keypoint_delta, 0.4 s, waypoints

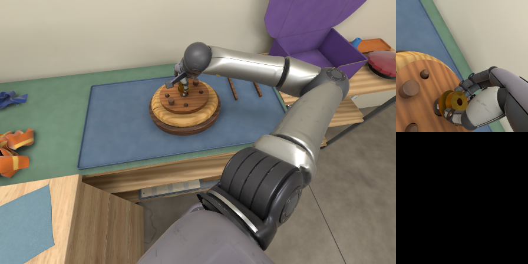R -54 461 445, 1 100 0, -44 1 90, 26, tips 13 20 104, 18 59 105, 3 59 105, -10 53 102. Base. Head -45 61. Camera 607, 0 87 49, 100 0 0

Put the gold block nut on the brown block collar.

R498509498494501518507500491t501515496i499491498m500494498 B500500500 E500500
